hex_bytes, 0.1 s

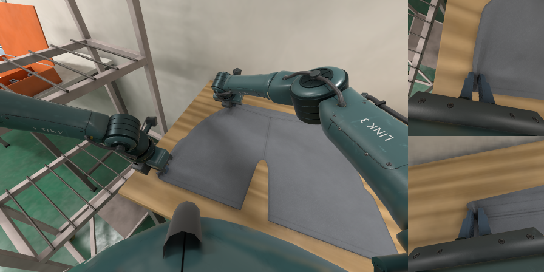R 127 436 625, 31 76 57, 92 -8 -39, 11. L -129 438 284, 16 96 21, 92 -7 -40, 13. Base. Head -5 46. Camera 1274, 0 72 69, 100 0 0

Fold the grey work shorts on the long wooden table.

7FC8157FD800800800EFB7FB823803800800800F08800800800800800
